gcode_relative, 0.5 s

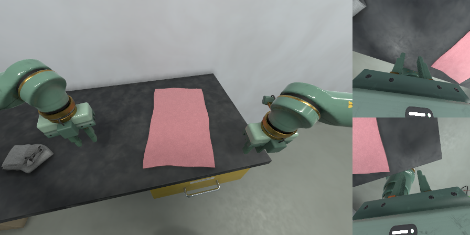R 378 -236 952, 10 2 -100, 11 -99 0, 32. L 394 276 977, 2 0 -100, 37 -93 1, 32. Base. Head 0 49. Camera 146 0 1364, 66 0 -75, 0 -100 0

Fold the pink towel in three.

T1 G91 G1 X-3.2 Y52.6 Z-12.1 A2.3 B2.2 C-39.3 S31.7
T2 G91 G1 X-8.6 Y-84.9 Z-30.9 A-1.8 B-0.7 C32.1 S32.4
